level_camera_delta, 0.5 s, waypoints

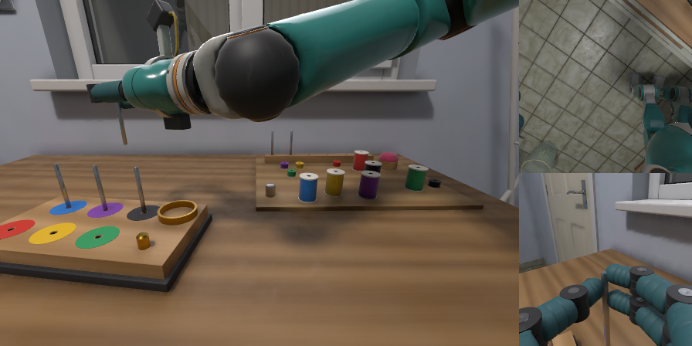R -197 6 341, -84 7 54, 55 -1 84, 0, tips 0 -10 145, 12 8 146, -12 8 146. L -467 -287 -78, 0 100 0, 83 0 56, 126, tips 0 75 145, 12 -74 147, -12 -74 147. Base. Head -34 20. Camera 193, 0 34 94, 100 0 0

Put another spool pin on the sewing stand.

R438506431500475500499t500511495i500491497m500491496 L500500500 B500500500 E500500
